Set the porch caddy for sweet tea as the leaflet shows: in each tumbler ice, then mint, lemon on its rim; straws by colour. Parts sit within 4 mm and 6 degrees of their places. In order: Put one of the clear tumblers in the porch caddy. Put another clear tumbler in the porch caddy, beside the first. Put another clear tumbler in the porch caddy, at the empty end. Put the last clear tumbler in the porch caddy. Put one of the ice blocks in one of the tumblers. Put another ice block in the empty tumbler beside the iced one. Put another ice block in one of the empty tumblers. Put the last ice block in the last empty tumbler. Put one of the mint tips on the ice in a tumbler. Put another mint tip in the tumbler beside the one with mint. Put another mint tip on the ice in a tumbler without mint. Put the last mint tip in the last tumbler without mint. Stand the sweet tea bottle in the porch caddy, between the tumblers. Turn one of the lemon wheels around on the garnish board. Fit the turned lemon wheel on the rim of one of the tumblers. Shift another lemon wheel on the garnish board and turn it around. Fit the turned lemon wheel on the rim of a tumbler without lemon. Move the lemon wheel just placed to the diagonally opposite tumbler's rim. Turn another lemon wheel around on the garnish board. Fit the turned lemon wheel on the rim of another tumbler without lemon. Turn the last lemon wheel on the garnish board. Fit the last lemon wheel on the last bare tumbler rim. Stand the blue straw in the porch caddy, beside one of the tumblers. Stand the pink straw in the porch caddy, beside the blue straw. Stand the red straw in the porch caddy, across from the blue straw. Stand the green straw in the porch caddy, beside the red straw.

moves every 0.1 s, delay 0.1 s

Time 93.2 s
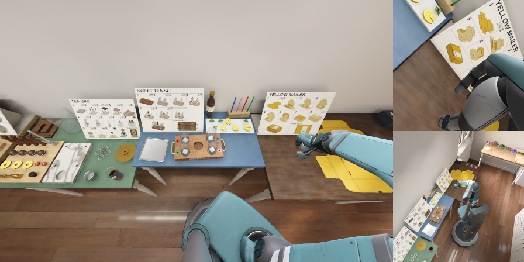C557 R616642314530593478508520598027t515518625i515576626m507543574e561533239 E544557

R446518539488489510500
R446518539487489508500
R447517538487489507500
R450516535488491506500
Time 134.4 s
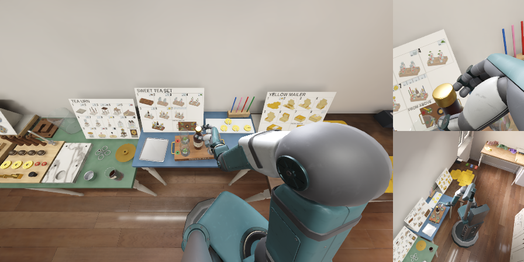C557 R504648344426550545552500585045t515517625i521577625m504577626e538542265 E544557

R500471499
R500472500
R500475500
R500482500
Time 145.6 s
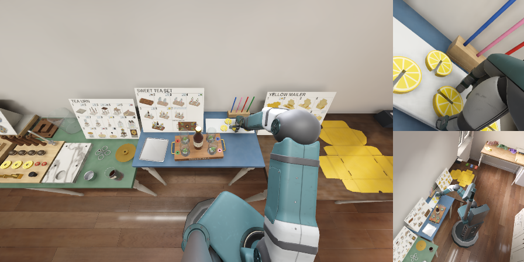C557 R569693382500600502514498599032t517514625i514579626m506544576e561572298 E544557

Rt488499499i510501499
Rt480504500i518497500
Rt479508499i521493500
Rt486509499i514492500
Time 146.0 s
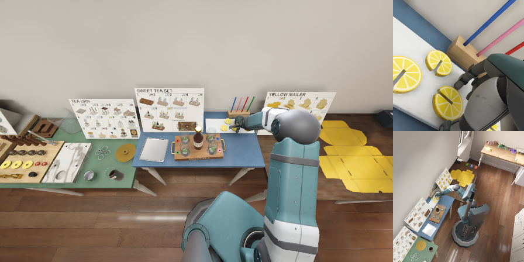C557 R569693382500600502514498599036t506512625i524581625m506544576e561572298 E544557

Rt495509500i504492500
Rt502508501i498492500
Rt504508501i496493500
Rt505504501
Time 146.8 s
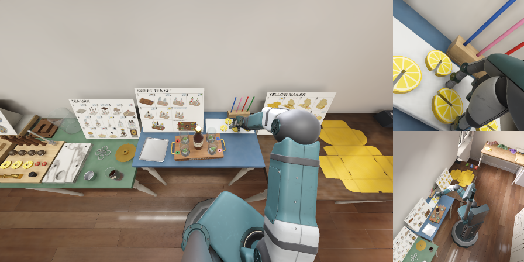C557 R569693382500600502514498599022t497521625i533571625m506544576e561572298 E544557

Rt510502500i491499500
Rt511503499i492498499
Rt509503499i492497499
Rt507504499
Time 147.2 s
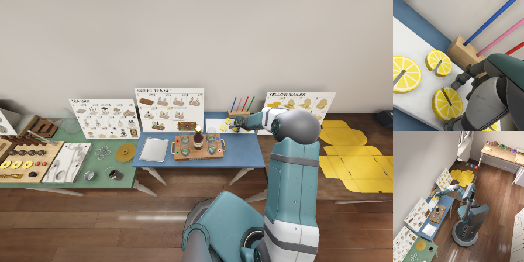C557 R569693382500600502514498599029t507517625i523576626m506544576e561572298 E544557

Rt502498500i497502500
Rt500496500i499505500
Ri501505500
Rt494498500i507502500
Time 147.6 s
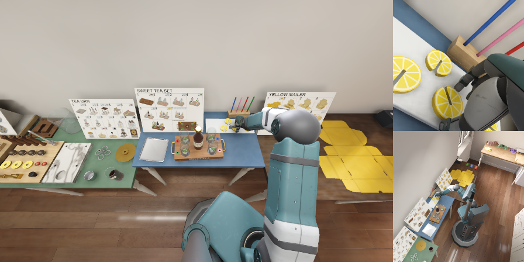C557 R569693382500600502514498599033t512514624i518579625m506544576e561572298 E544557

Rt487502500i514497500
Rt483506500i517493500
Rt486508499i513492500
Rt493508500i505493500
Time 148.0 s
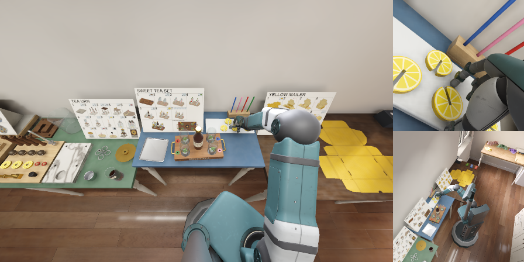C557 R569693382500600502514498599033t499514625i531578625m506544576e561572298 E544557

Rt501508501i499493500
Rt504508501i496493500
Rt505506501
Ri497496499
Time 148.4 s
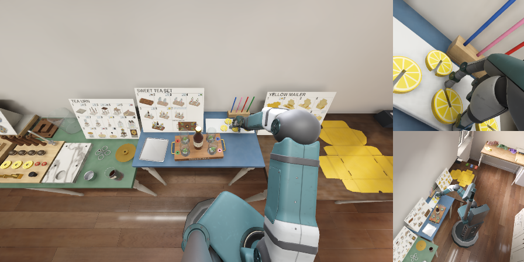C557 R569693382500600502514498599020t494522625i535570625m506544576e561572298 E544557

Rt504503500i497497499
Rt505503500
Rt505503500i497497499
Rt505503500i496497499
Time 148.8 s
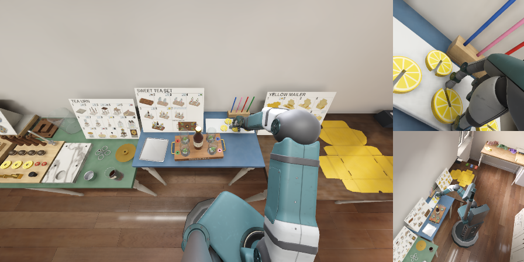C557 R569693382500600502514498599021t496522625i534571625m506544576e561572298 E544557

hold
Rt504503500
Rt504503500i497497500
Rt500499500i499501500
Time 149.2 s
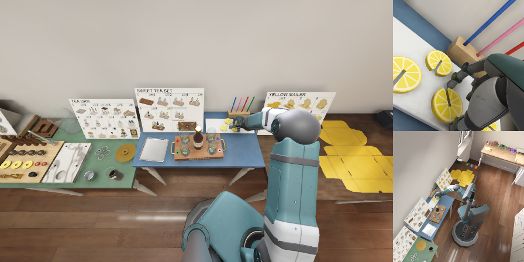C557 R569693382500600502514498599023t498520625i532572625m506544576e561572298 E544557

Rt498497500i501503500
Rt497496500i502504500
Rt497498500i503503500
Rt497500500i504500500
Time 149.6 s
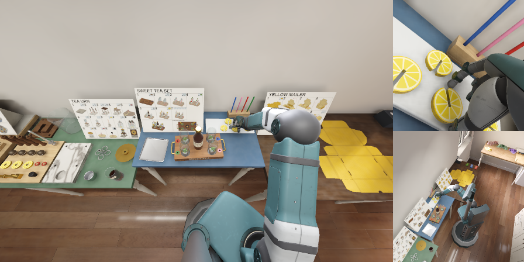C557 R569693382500600502514498599028t497517624i532575625m506544576e561572298 E544557

Rt496503500i504498500
Rt496503499i504497500
Rt498504500i501496500
Rt502506501i499495500
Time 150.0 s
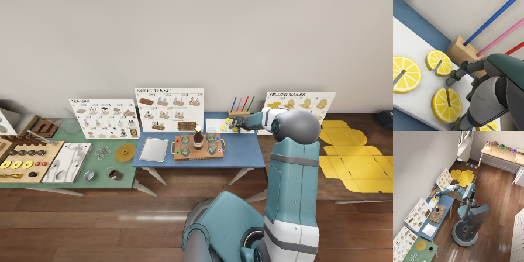C557 R569693382500600502514498599027t492518624i537575625m506544576e561572298 E544557

Rt505507501i496493500
Rt505507501i496494500
Rt504503501
hold
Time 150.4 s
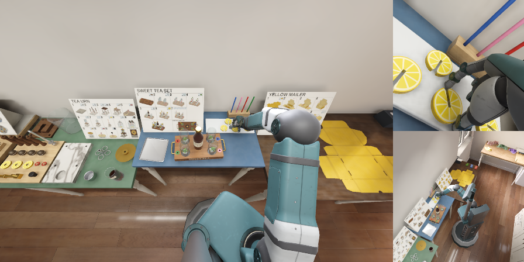C557 R569693382500600502514498599019t494523625i535570626m506544576e561572298 E544557

Ri497497499
Rt504504500
hold
Rt504503500
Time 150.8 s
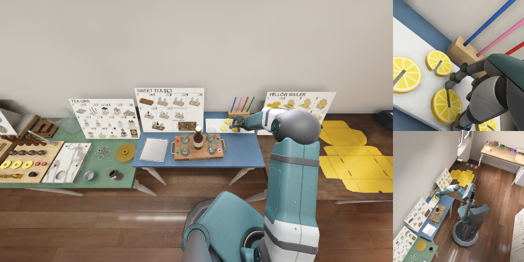C557 R569693382500600502514498599020t495522625i534570625m506544576e561572298 E544557

hold
hold
hold
Rt500503500i499498500
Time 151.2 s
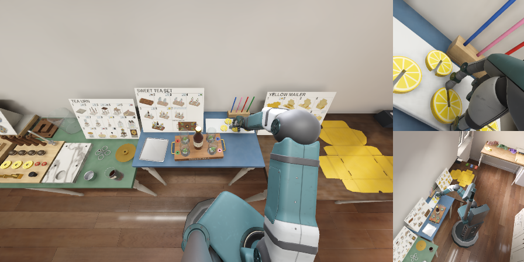C557 R569693382500600502514498599021t497521625i534571625m506544576e561572298 E544557

Rt498499500i502502500
Rt496497500i503504500
Rt499495500i500505500
Rt507493500i493507500
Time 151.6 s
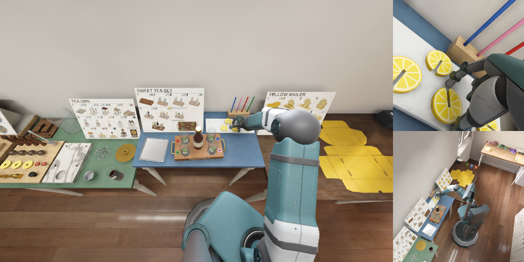C557 R569693382500600502514498599025t494519625i536573625m506544576e561572298 E544557

Rt515493500i485508500
Rt518494500i482506500
Rt498501500i501499500
Rt503500500i498500500m500500499
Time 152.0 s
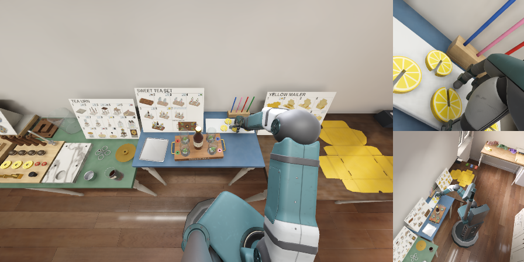C557 R569693382500600502514498599036t510512625i519582626m506544576e561572298 E544557

Rt506499499i495501500m500499499
hold
Rt506498499i496501500
R500499500t502495500i498504500
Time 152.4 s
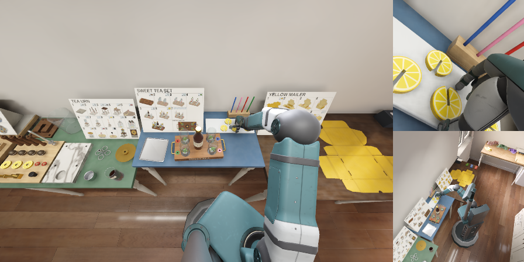C557 R569693382500600502514498599037t514512624i516583626m506543575e561572298 E544557

R500489500
R500477499
R500472499501503502500
R501476499502507505500
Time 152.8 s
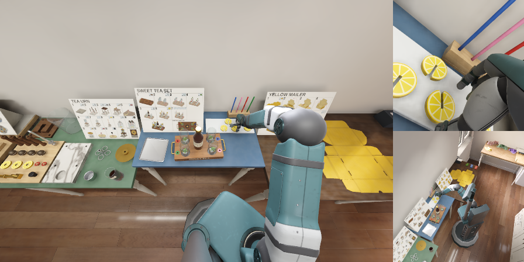C557 R569687382500600502514498599042t515508625i515586626m506543575e561569296 E544557

R502489498504514510500
R502502496506520515500
R503511495507524518500
R503515495508524519500
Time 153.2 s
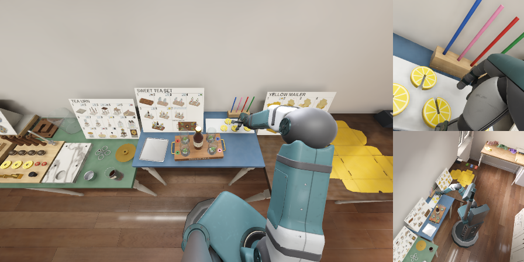C557 R569684381485598511537496593043t515507625i515586626m506543575e561565293 E544557

R503515495507520516500
R503511496505514512500
R502506498503508506500
hold
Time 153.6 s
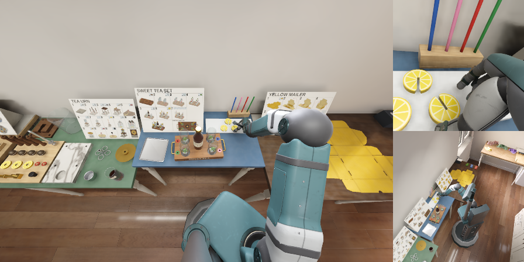C557 R570689380469591526561499579043t515507625i515586626m506543575e563568295 E544557

hold
R500500500500500500500
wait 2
R499504501
R497508502500499500500
R496511503
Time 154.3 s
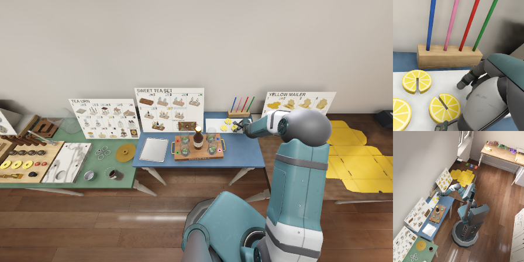C557 R570690380469591526561499579043t515507625i515586626m506543575e563569296 E544557

R496510503t500504500i500497500
R498506501
Rt500504500i500497500
R500501500t500499500i500496500
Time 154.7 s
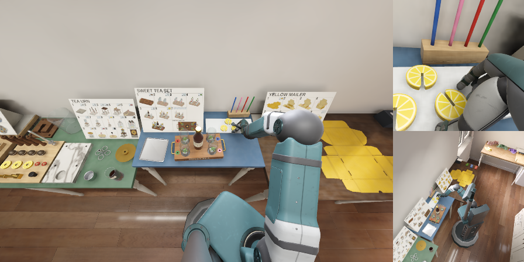C557 R568694381468591526561499579041t515509625i515584626m506543575e563572298 E544557

hold
Ri500496500
Ri500496500
Ri500495500
Rt500499500i500495500
Ri500494500
Ri500494500
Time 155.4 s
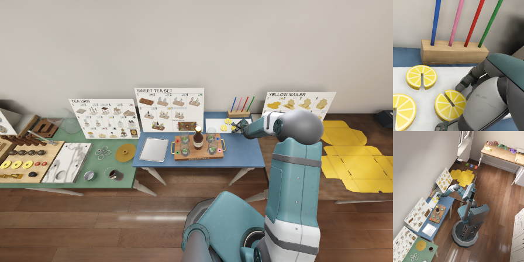C557 R568694381468591526561498579039t515507625i515579626m506543575e563572298 E544557

Ri500493500
Ri500493500
Ri500493500
Ri500492499
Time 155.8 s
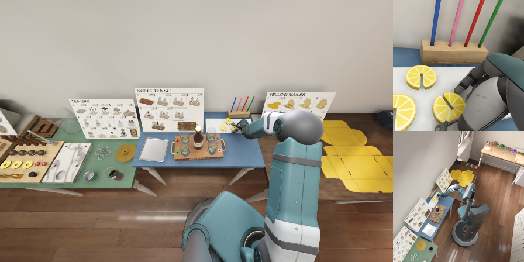C557 R568694381468591526561498579037t515507625i515573626m506543575e563572298 E544557

Ri500491499
Rt501503500i500495499m500500499
Rt500503500m500500498
R499500500
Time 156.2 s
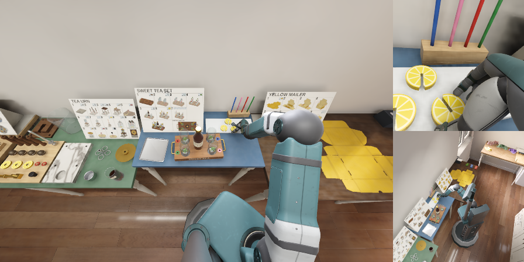C557 R568694381468591526561498579036t515505625i515569626m506543574e563572298 E544557

R500494500m500500498
R499485500
R496473501500497498500
R490464502500493495500
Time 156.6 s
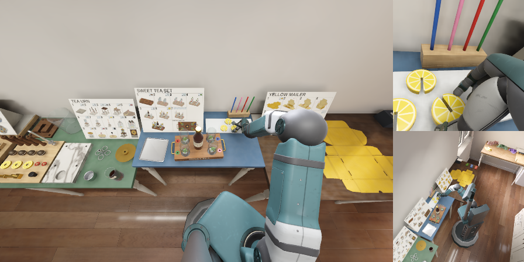C557 R568690381468591526560499580036t515505624i515569626m506543572e562570296 E544557

R476461505500485490500
R462463507499476484500
R453467507500470479500
R450471506501468478500
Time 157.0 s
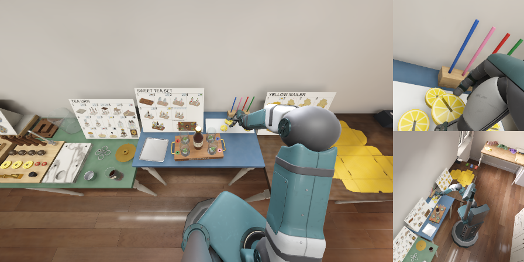C557 R557674383480596518536490593036t515505624i515569626m506543572e557560290 E544557

R450474503502468477500
R449475501503468477500
R449477497504468477500
R449478494505468477500
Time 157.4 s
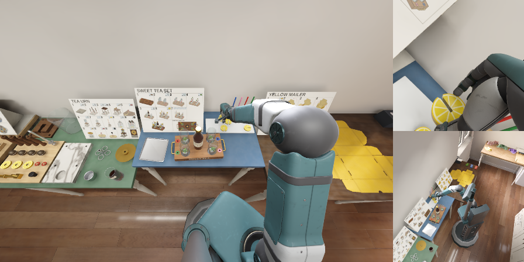C557 R537663384505598518485483597036t515505624i515569626m506543572e548555285 E544557

R451480490505469477500
R452481487506469477500
R453482484507469477500
R453483481508469477500
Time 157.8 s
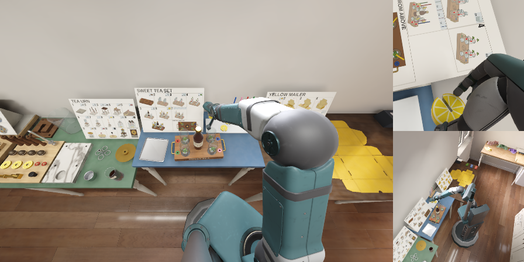C557 R518654380527590534438489577036t515505624i515569626m506543572e540550278 E544557

R455485478509470478500
R456487475510470478500
R458488472511470478500
R459488470512470478500
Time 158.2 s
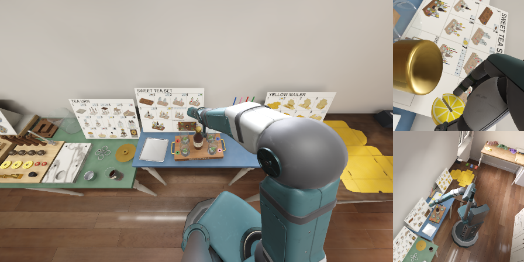C557 R500647372533573560409507542036t515505624i515569626m506543572e534546271 E544557

R460490467512470478500
R461492465513470479500
R465497467513473481500
R470505470512477484500
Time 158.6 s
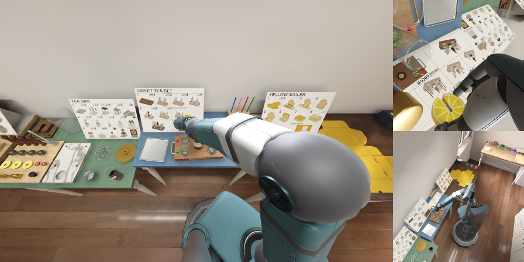C557 R484643359521550584406533504036t515505624i515569626m506543572e531542262 E544557

R478521477509482488500
R485534484506488492500
R491535492503493496500
R495528496501497498500
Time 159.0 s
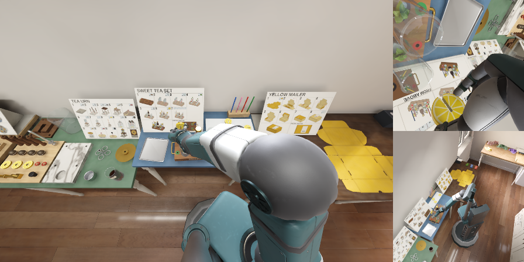C557 R475652351507537593413548488036t515505624i515569626m506543572e525544263 E544557

R499516497
hold
hold
hold
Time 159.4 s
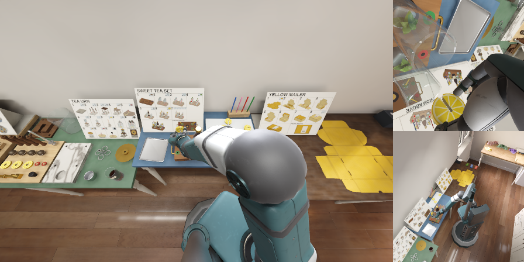C557 R474658350506536593414549487036t515505624i515569626m506543572e522548267 E544557

R497503500501499500500
R495507499502498500500
R495509498502498500500
R497509498
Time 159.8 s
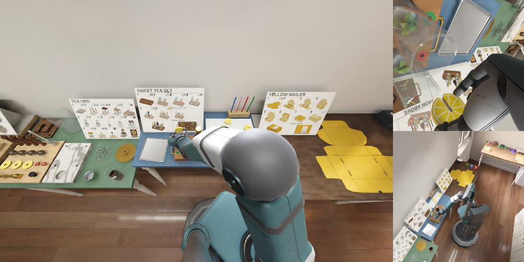C557 R473659350505535594414550486036t515505624i515569626m506543572e521549268 E544557

R499510499
R499510500
R500511500
R500510499
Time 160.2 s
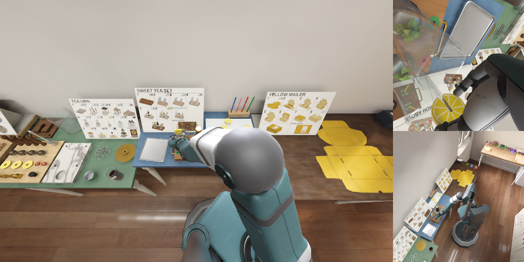C557 R472664350504534594414550486036t515505624i515569626m506543572e519551270 E544557

R500509499
R500509500
R500506500
hold
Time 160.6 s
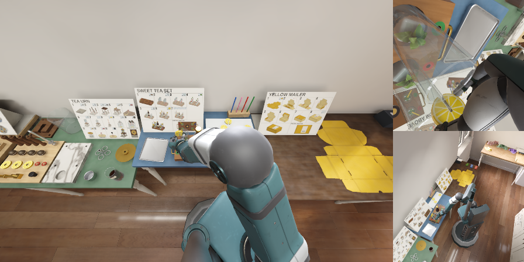C557 R472668350504534594414550486036t515505624i515569626m506543572e517554273 E544557

hold
hold
Rt500502500i500498500
Rt500501500i500499500
Rt500499500i500501500
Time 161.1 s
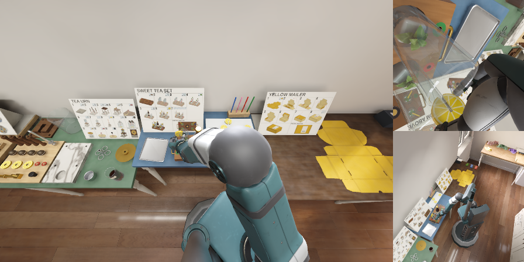C557 R472668350504534594414550486036t515505624i515569626m506543572e517554273 E544557

Rt500497500i500503500
Rt500495500i500505500
Rt500493500i500517499m500500501
Rt500498500i500514499m500500502
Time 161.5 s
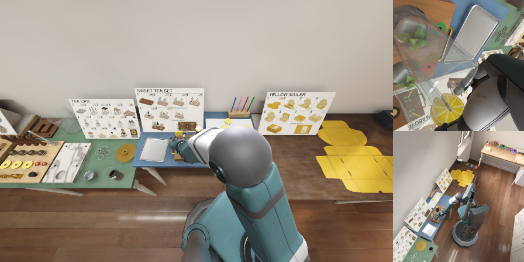C557 R472668350504534594414550486042t515502624i515573626m506543572e517554273 E544557

Rt500504500
Rt500509500i500502500
hold
hold
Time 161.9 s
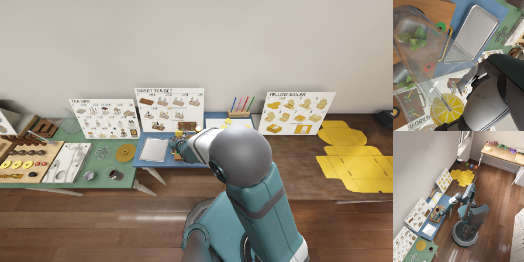C557 R472668350504534594414550486044t515506624i515586625m506543574e517554273 E544557

hold
Rt501502500m500500501
R500499500497501499500
R499498500494502499500t501502500
R499497500491503499500t501502500
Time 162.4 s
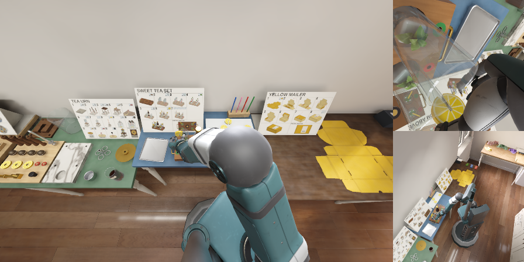C557 R472668350505536593414550485043t515507624i515586625m506543574e517554272 E544557

R499496500490504499500t500502500
R500496500490504499500t500502500
R500497500489505498500t500502500
R499496501489505498500
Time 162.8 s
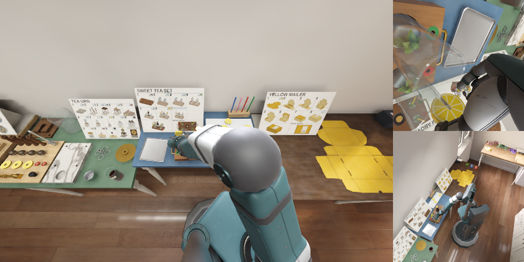C557 R472667349510548587414549483042t515508624i515586625m506543575e518552271 E544557

R499496501490505498500
R499497501490505498500
R499498501490505498500t500499500
R499498502490505497500
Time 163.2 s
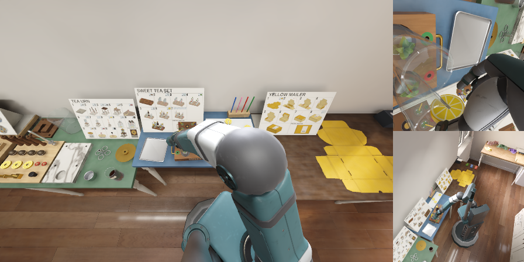C557 R472666350518560578415549482040t515509624i515586625m506543575e519551270 E544557

R499497502490506497500
R499497502490506498500
R499498502490506497500
R499498503490506497500
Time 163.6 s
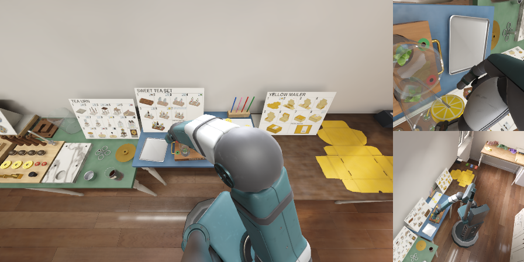C557 R472666350526570567415549482041t515508624i515586625m506543575e518552271 E544557

R499499503490507497500
R500499503490507497500
R500499503491507496500
R500499503491507496500
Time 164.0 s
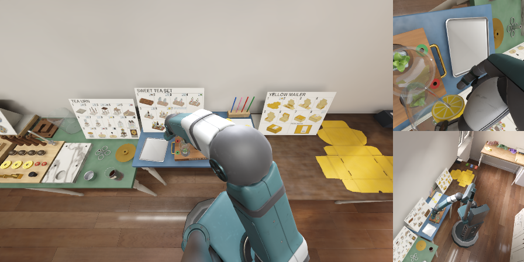C557 R472665350536577553416551483041t515508624i515586625m506543575e517555274 E544557

R499499503491507496500
R499500504491507496500
R500500504491507496500
R500500503491507495500
